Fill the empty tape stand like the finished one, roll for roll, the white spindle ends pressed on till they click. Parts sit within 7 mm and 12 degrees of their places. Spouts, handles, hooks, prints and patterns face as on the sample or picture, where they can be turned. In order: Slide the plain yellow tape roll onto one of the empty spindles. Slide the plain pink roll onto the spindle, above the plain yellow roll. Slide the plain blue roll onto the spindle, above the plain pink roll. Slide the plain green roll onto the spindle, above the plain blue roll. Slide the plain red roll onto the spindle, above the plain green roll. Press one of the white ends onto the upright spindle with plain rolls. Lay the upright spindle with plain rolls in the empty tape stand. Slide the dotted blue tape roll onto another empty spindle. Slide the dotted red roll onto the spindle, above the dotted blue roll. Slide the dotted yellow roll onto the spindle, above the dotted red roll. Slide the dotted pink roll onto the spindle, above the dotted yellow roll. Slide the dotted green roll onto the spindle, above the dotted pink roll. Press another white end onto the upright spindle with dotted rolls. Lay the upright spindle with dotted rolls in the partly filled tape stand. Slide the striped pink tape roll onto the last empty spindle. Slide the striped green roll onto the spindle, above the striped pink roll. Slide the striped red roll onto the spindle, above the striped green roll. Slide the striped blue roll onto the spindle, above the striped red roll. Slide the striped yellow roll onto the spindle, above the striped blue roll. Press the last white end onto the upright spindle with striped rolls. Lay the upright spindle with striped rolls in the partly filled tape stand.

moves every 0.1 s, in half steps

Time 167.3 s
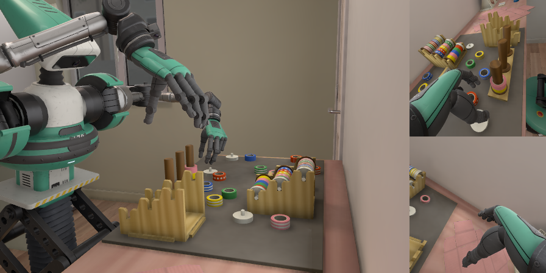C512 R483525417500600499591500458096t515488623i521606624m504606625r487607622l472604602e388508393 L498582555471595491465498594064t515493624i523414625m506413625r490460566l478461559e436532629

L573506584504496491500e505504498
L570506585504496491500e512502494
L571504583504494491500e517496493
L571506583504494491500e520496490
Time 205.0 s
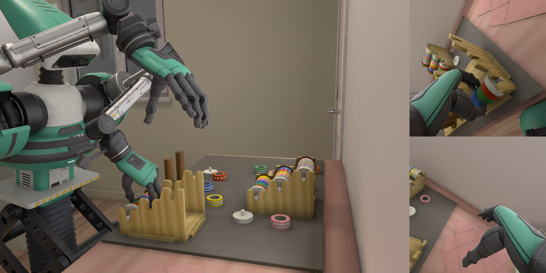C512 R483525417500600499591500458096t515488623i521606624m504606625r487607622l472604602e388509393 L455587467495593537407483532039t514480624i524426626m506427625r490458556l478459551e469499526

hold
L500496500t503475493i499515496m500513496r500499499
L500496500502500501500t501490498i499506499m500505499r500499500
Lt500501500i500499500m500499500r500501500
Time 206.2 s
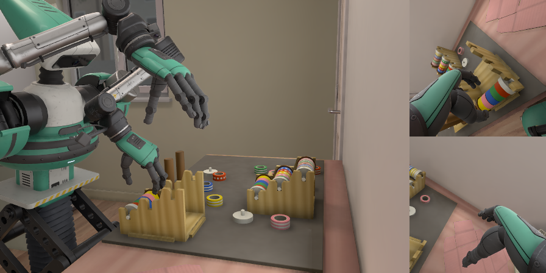C512 R483525417500600499591500458096t515488623i521606624m504606625r487607622l472604602e388509393 L456573468495593537407482532063t514492624i524414626m506415626r490460561l478460555e469493532

L559424526490500502500r500500504l500500502e512472577
L575438534488500501500r500500502
L582448537488500503500r500500502l501500502
L589460541486498502500
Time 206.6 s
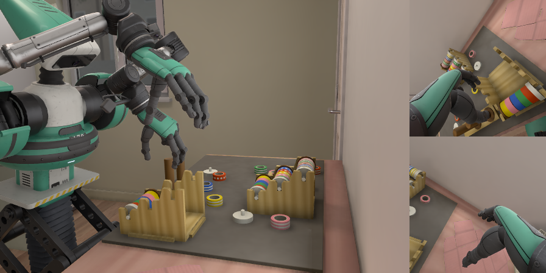C512 R483525417500600499591500458096t515488623i521606624m504606625r487607622l472604602e388509393 L470559474493595529407484533065t514493624i524414626m506414625r490460565l478460557e472490550

L595466541486498502500l500500502
L599474543484500501500
L601480544484500501500l500500501e506520585
L603484545484500501500
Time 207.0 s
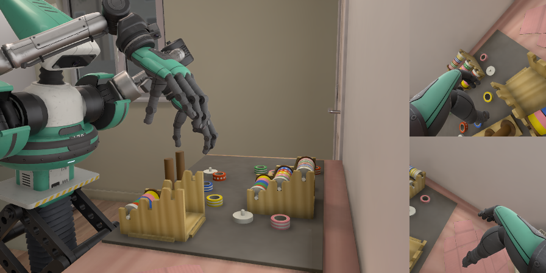C512 R483525417500600499591500458096t515488623i521606624m504606625r487607622l472604602e388509393 L491554482491598518407486534065t514493624i524414626m506414625r490460566l478461559e475494568

L604486546484500501500
L606490547484500501500
L606492547482500500500
L606494547482498500500e499530544
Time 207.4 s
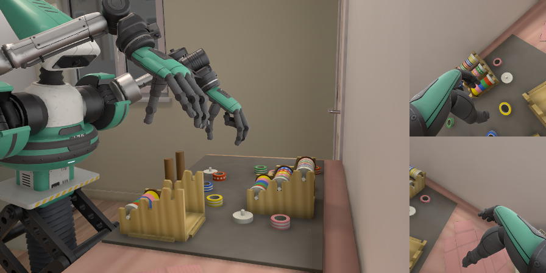C512 R483525417500600499591500458096t515488623i521606624m504606625r487607622l472604602e388509393 L512552491490599506407488536065t514493624i524414626m506414625r490460566l478461559e475501581

L606494547482498500500e496522536
L606494547482500500500
L606494547482500500500
L608498548482498500500
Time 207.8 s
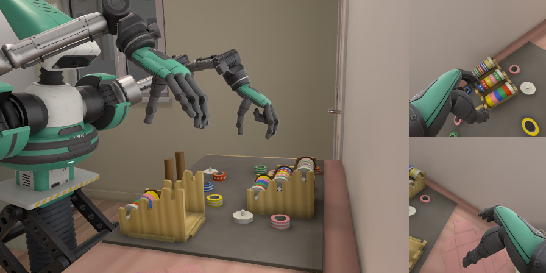C512 R483525417500600499591500458096t515488623i521606624m504606625r487607622l472604602e388509393 L535551500489599494407491537065t514493624i524414626m506414625r490460566l478461559e475507587

L608502548482498500500
L605514548482500500500
L603526545481500502500
L595546541481500502500e515536478
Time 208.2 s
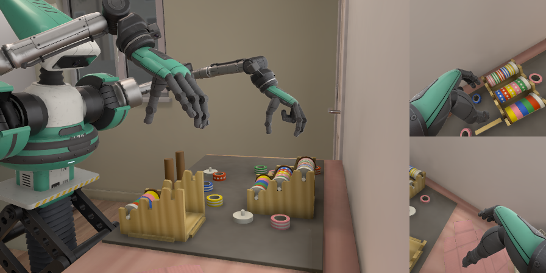C512 R483525417500600499591500458096t515488623i521606624m504606625r487607622l472604602e388509393 L557553510487597481407494537065t514493624i524414626m506414625r490460566l478461559e478514586

L588562538482498500500
L574580531482498500500
L557594525484498501500
L539606516487500500500
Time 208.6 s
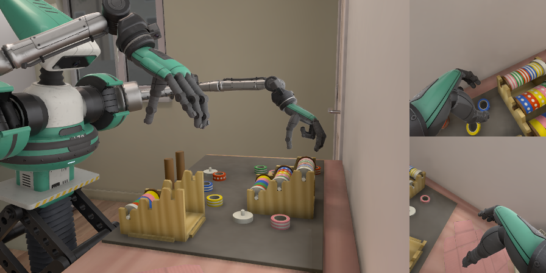C512 R484525417500600499591500458096t515488623i521606624m504606625r487607622l472604602e388509393 L572569516485594470407497537065t514493624i524414626m506414625r490460566l478461559e482524579

L526608510489500499500
L513590504491500500500
L504564500
L500534500
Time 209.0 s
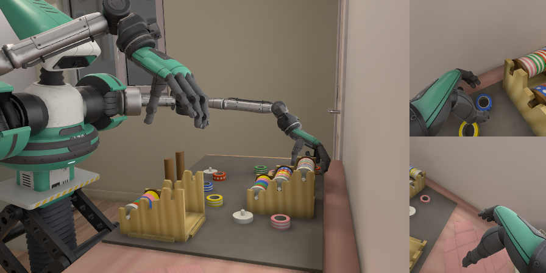C512 R484525417500600499591500458096t515488623i521606624m504606625r487607622l472604602e388509393 L576587517484592464407499538065t514493624i524414626m506414625r490460566l478461559e483535575

hold
hold
hold
hold
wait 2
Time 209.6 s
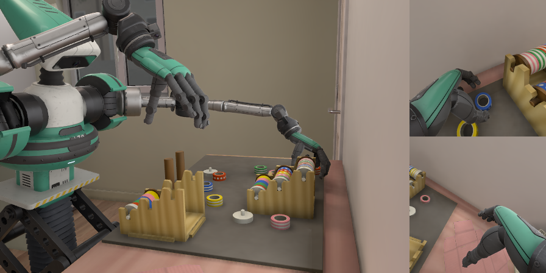C512 R484525417500600499591500458096t515488623i521606624m504606625r487607622l472604602e388509393 L576589517485592464407500538065t514493624i524414626m506414625r490460566l478461559e483536575

L501498498
Le500492496
hold
hold
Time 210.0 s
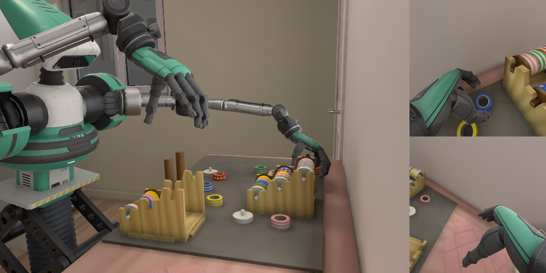C512 R484525417500600499591500458096t515488623i521606624m504606625r487607622l472604602e388509393 L576589517485592464407500538065t514493624i524414626m506414625r490460566l478461559e483534574

hold
L498520499t501495500i500504500m500505500
L496540498499500502500
L496544498t500495500i500505500m500505500
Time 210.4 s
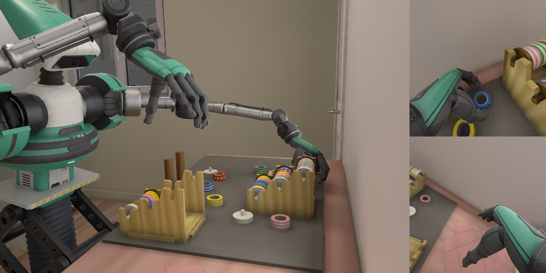C512 R483525417500600499591500458096t515488623i521606624m504606625r487607622l472604602e388509393 L576593517484592464407499538058t515490624i524416626m506418626r490460566l478461559e483537574

L500528500t500495500i500505500m500505500
L499514502i500505500m500505500
Lt500496500i500505500m500505500
Lt500496500i500505500m500505500
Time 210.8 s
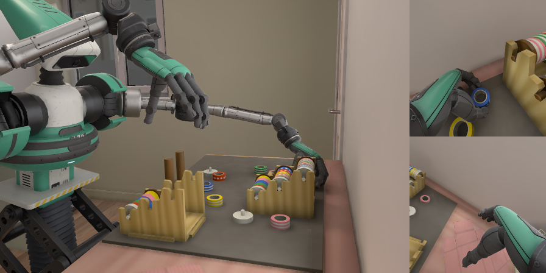C512 R483525417500600499591500458096t515488623i521606624m504606625r487607622l472604602e388509393 L575597517484592463407499538046t515485624i524423626m506424626r490460566l478461559e483539573

L500496500t500496500i500505500m500506500
L498474499500502500500t500496500i500506500m500506500
L494446499500506500500t500501500i500506500m500506500
L479422501500512500500t500497499i500502499m500502499
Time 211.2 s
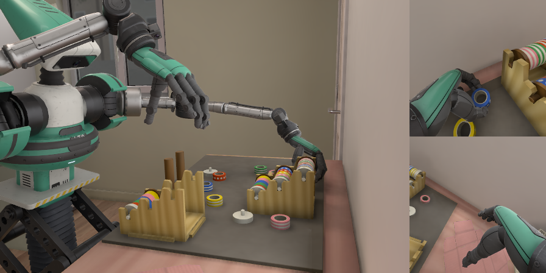C512 R484525417500600499591500458096t515488623i521606624m504606625r487607622l472604602e388509393 L575590517483592464408499540041t515485625i524429626m506429626r490460566l478461559e483536574

L463414502500518500500t501488498i499503499m500504498r500500498l501500499
L443418504500522500500t502479496i499505498m500506497r500500497l501500497e483458563
L428428503500522500500t502479496i499508498m500508497
L412440502499524502500i499510498m500510497r500500497l501500498
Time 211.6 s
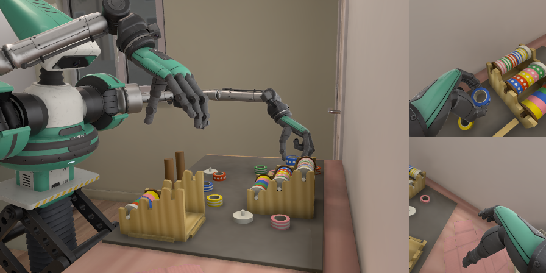C512 R484525417500600499591500458096t515488623i521606624m504606625r487607622l472604602e388509393 L564576518479592467414499551038t515481624i524428625m506428625r490460563l479461557e480528587

L403450502499526502500r500500497l500500498
L396460503499528502500t501482496l500500498
L394466504499528502500r500500497l500500498
L390474503499526502500e462494557
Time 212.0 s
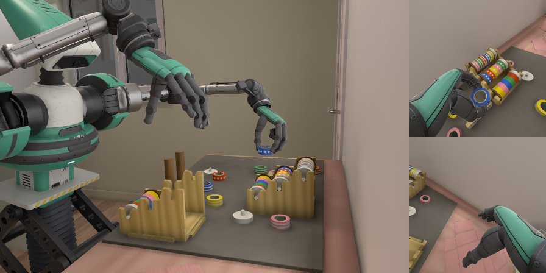C512 R483525417500600499591500458096t515488623i521606624m504606625r487607622l472604602e388509393 L541566519473592471426499568038t515481624i524428625m507429625r490460560l479460554e472527601

L387478504499526502500r500499497l500499498e458492555
L386480503499528502500
L383484504499528502500
L383486504500526500500r500499499l500499499
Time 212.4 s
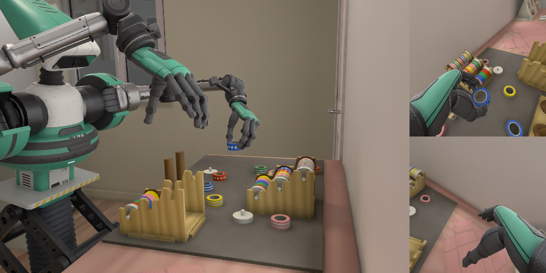C512 R483525417500600499591500458096t515488623i521606624m504606625r487607622l472604602e388509393 L520563519469592476438500579038t515481624i524428625m507429625r490459558l478459552e463526612

L383486504501526503500
L384486502501528503500
L384486502499528502500r500499499l500499499
L384486502499526502500
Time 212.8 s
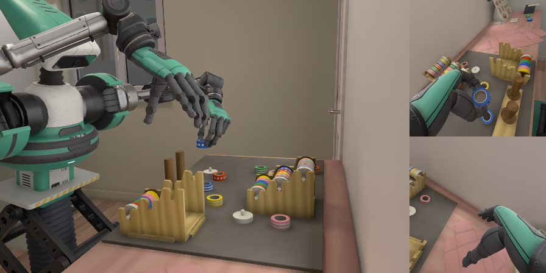C512 R483525417500600499591500458096t515488623i521606624m504606625r487607622l472604602e388509393 L493560521465592483456500590038t515481624i524428625m507429625r490458557l478458551e455527619

L387488504501526503500
L414502503501522503500
L445514500499516502500
L474512499499508502500
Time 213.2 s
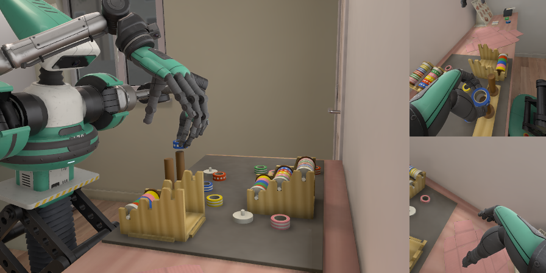C512 R483525417500600499591500458096t515488623i521606624m504606625r487607622l472604602e388509393 L477560521462592488468499595038t515481624i524428625m507429625r490458556l478458551e449528623

hold
L500500500
hold
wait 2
L500510500t500491499i500505500m500505499
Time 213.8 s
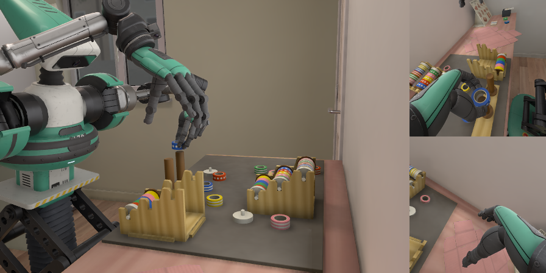C512 R483525417500600499591500458096t515488623i521606624m504606625r487607622l472604602e388509393 L477561521462592488469499595038t515481624i524428625m507429625r490458556l478458551e449528623

L501524498t499500500i500501500m500501500
L501538498t500501500i500499500m500499500
L500550500t500499500
L500568500
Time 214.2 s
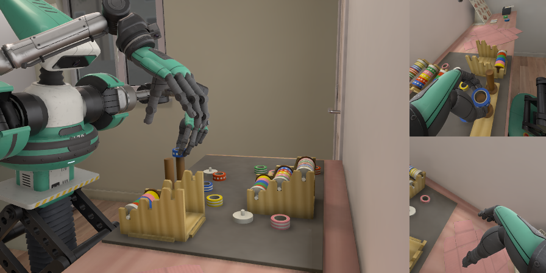C512 R483525417500600499591500458096t515488623i521606624m504606625r487607622l472604602e388509393 L477568521461592488469499595042t515483624i524427625m507427625r490458556l478458551e449529623

L502582501i500501500m500501500
L500588500
L500582500m500502499
L500562500t501497499i499502499
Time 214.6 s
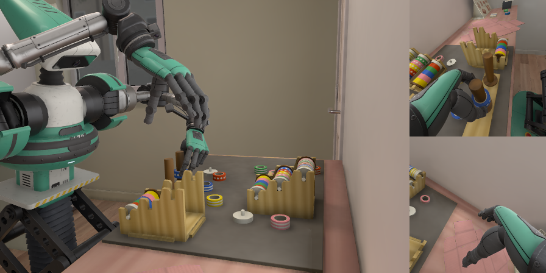C512 R483525417500600499591500458096t515488623i521606624m504606625r487607622l472604602e388509393 L477583521461591488469499595041t515483624i524427626m507427626r490458556l478458551e449531623

L500542500
L500520500
Lt500497500i499500500r500502510l501503509
Lt500494500i500502500m499502500r500502509l501503508
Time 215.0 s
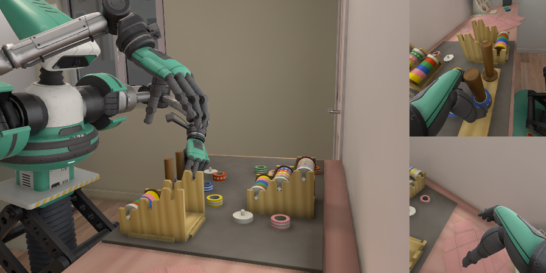C512 R483525417500600499591500458096t515488623i521606624m504606625r487607622l472604602e388509393 L477591521461591488469499595041t516483624i524427625m507428625r490458557l478458551e450532622

Lt500489499i500504500m499504499r500500504l501501504
Lt500492499i500504500r500500498l500500498
Lt500498500i500501500m501501500r500500498l500500498
L500496500t500502500i500499500m501499500
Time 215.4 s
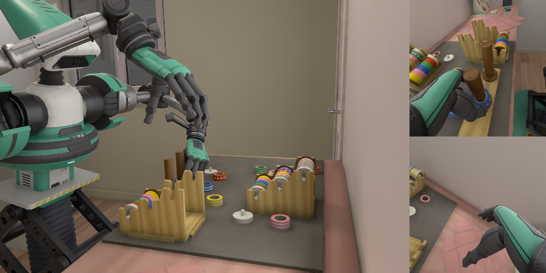C512 R483525417500600499591500458096t515488623i521606624m504606625r487607622l472604602e388509393 L477591521462592488469499595040t515482624i524427625m506428625r491460562l479461556e450532622

L500492500t500503500i499498500m501498500
L503488504t500503500i499498500m500498500
L516482512501508498500t500503500i500497500m500497500
L534478525501516498500t500506500i500493500m500491500r500500501l500500501
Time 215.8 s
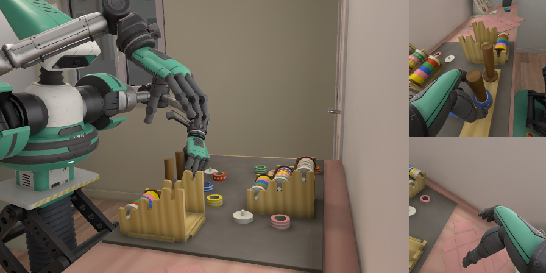C512 R483525417500600499591500458096t515488623i521606624m504606625r487607622l472604602e388509393 L479589522462592489470499596046t515486624i523424625m507425625r491460562l479461556e450531623

L554482544501526498500t500508500i501490500m500489500r500500502l500500502
L570490562499532497500t500506500
L577496570499536497500t500503500r500500502l500500502e532496480
L576498572502538496500r500500502e538492472
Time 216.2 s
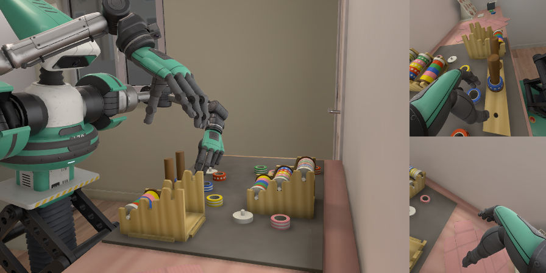C512 R483525417500600499591500458096t515488623i521606624m504606625r487607622l472604602e388509393 L492586534462592497491500600063t515493624i524415625m507414625r491460564l478461558e454531620

L576498572502538496500
L572502568502536496500
L554512550502530496500
L533520529502522496500l501500501
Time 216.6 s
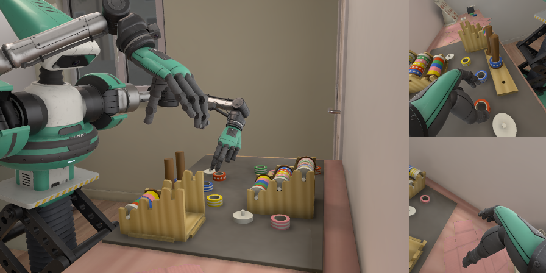C512 R484525417500600499591500458096t515488623i521606624m504606625r487607622l472604602e388509393 L506587547464593506516500599064t515493624i524414625m507414625r491460566l478461559e462531613

L514518513
hold
hold
hold
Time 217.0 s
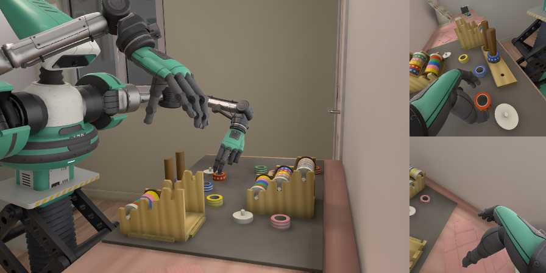C512 R483525417500600499591500458096t515488623i521606624m504606625r487607622l472604602e388509393 L508589549465593508520499598064t515493624i524414625m507414625r491460566l479461560e464531612

L500520500t500496500i500503500m499503500
L500538500t500494500i500505500m499505500
L500540500i500505500m500505500
L500528500t500495500i500505500m500505500
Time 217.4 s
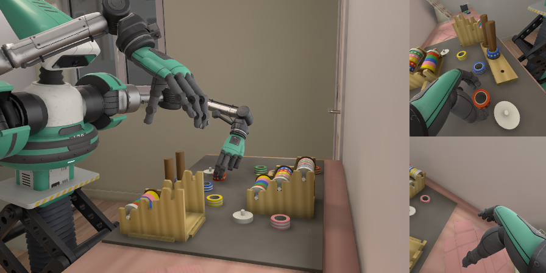C512 R484525417500600499591500458096t515488623i521606624m504606625r487607622l472604602e388509393 L508595549465593508520499598055t515488624i524419625m506418625r491460566l479461560e464532611

Lt500496500i500505500m500505500
L500504500t500496500i500505500m500505500
Lt500496500i500505500m500505500
L500496500t500496500i500505500m500505500
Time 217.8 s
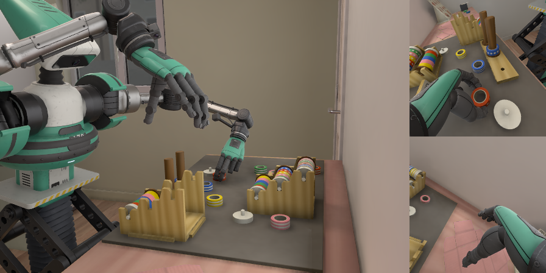C512 R483525417500600499591500458096t515488623i521606624m504606625r487607622l472604602e388509393 L508597549465593508520499598046t515484624i524424625m506423625r491460566l479461560e464533611

L498476499t500496500i500505500m500505500
L498450499500496500500t500501500i499500500m500505500
L494426495500494500500t500497500i500502500m500501500
L486412489500492500500t501489499i499505499m500503499r499500498l500500498
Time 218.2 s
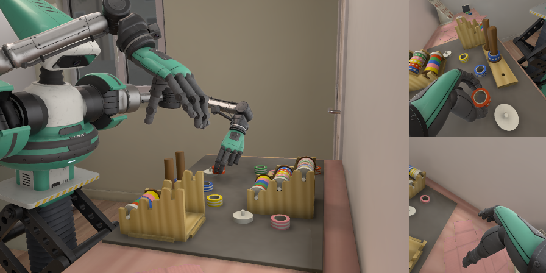C512 R484525417500600499591500458096t515488623i521606624m504606625r487607622l472604602e388509393 L508588548465593507518499598042t515484624i524427626m506428626r491460566l479461560e463531612

L475408479500488500500t501481497i499509498m500506498r500500497
L465412472499486502500t501480496i499510498m500508497r500500497l500500497
L453422460499484502500t501480496i499511498m500510497r500500497
L440434449500482500500t502481496r500500497l501500498
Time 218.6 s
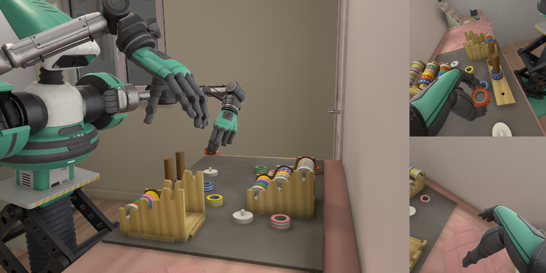C512 R483525417500600499591500458096t515488623i521606624m504606625r487607622l472604602e388509393 L501570542465594504509499600038t515481624i524428625m507428625r490460562l479461557e458529617

L429450439500480500500i499511498r500500497l501499498
L424460432499480502500r500500497l501499498
L422468431499480502500l500500498
L425474435499482502500r500499497l500500498
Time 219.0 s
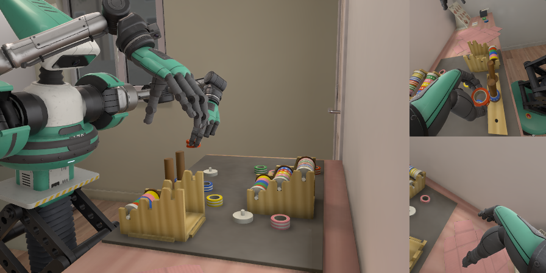C512 R483525417500600499591500458096t515488623i521606624m504606625r487607622l472604602e388509393 L486561529465594499494498600038t515481624i524428626m507429625r490460559l479460554e454528620

L442490450499484502500
L463504467499488502500l500499498
L483508485
L495504496t503480496r499499499
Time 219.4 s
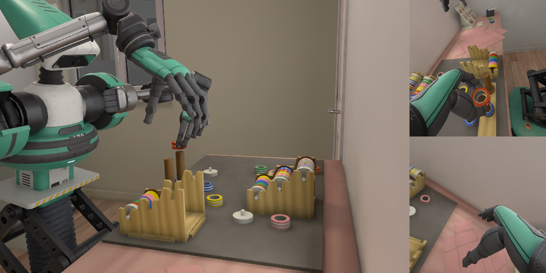C512 R483525417500600499591500458096t515488623i521606624m504606625r487607622l472604602e388509393 L477561521465593496486499599038t515481624i524428626m507429625r491459557l479459552e453528620

hold
L500500500
Lr500498499l500499499
hold
hold
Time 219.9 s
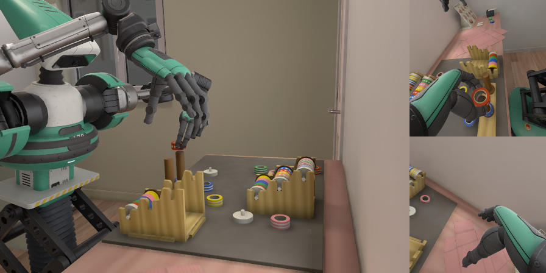C512 R483525417500600499591500458096t515488623i521606624m504606625r487607622l472604602e388509393 L477561521464593496486499599038t515481625i524428626m507429625r490457556l478458551e453528620

hold
L499500502
hold
L500500500
hold
L501506498t501490498i499505499m500504499
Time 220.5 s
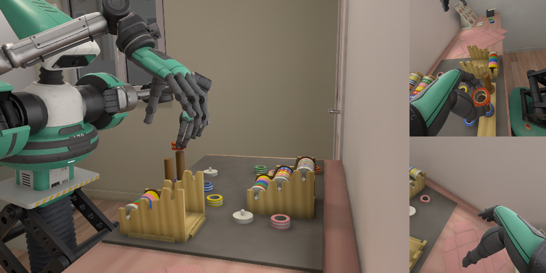C512 R483525417500600499591500458096t515488623i521606624m504606625r487607622l472604602e388509393 L477561521464593496486499599038t515481625i524428626m507429625r490457556l478458551e453528620

L501518498t499500500i500501500m500501500
L501538498t500501500i500499500m500499500
L502558501i500499500m500499500
L502574501
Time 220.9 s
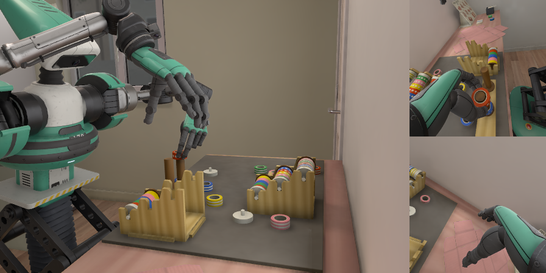C512 R483525417500600499591500458096t515488623i521606624m504606625r487607622l472604602e388509393 L477570521464593496486499599042t515483625i524426626m507427625r490457556l478458551e453529620

L500584500
L500580500
L500560500
L500536500
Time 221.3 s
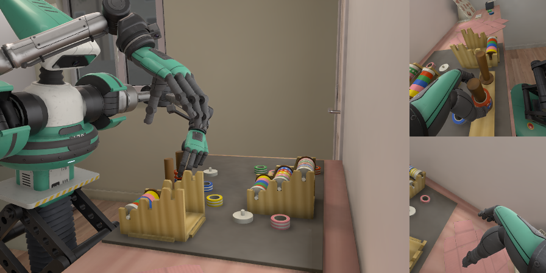C512 R484525417500600499591500458096t515488623i521606624m504606625r487607622l472604602e388509393 L477585521464593496486499599042t515483625i524426626m507427625r490457556l478458551e453531620

hold
hold
Lm500501499
Lt501498500
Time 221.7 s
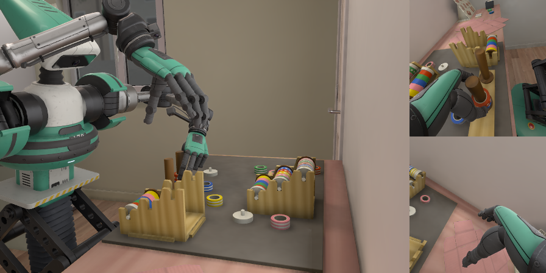C512 R483525417500600499591500458096t515488623i521606624m504606625r487607622l472604602e388509393 L477586521464593496486499599042t515483625i524426626m507427625r490457556l478458551e453531620

hold
hold
hold
Lt500501500i500498500m500497500
L500496500t500507499i500490499m500489500r500501502l500501501
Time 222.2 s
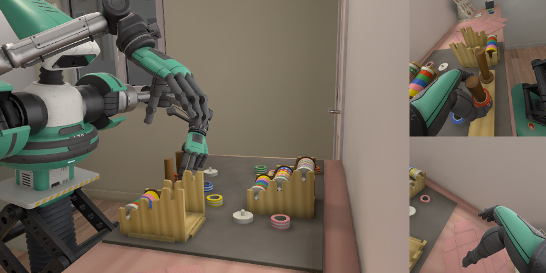C512 R483525417500600499591500458096t515488623i521606624m504606625r487607622l472604602e388509393 L477586521464593496486499599042t516483625i524426626m507426625r490457556l478458551e453531620

L500492500t499512499i499485499m500485500r500502506l501502505
L502488501t499509500i500490500m500490501r500502504l500502504
L518484504500494500500t500504500r500503504l501502506
L541480507500486500500i500501500r500502504
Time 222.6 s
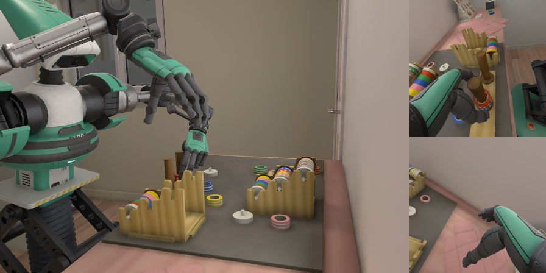C512 R483525417500600499591500458096t515488623i521606624m504606625r487607622l472604602e388509393 L478584521464593496485499599066t515494624i524413625m507413626r490459561l478461556e453531620

L570482511501478498500t500499500m499501500l501500504
L592490516501472498500l500500502
L602498518501468498500r500500502
L605500517501466498500r500499501
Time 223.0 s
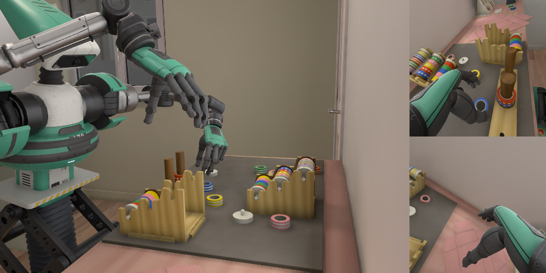C512 R483525417500600499591500458096t515488623i521606624m504606625r487607622l472604602e388509393 L496581524466594490467498594064t515493624i524414625m506414626r490461565l479461559e455531619

L605500517501466498500r500499501
L605500517502466496500r500499501e526496479
L604500519502466496500
L604498519502466496500
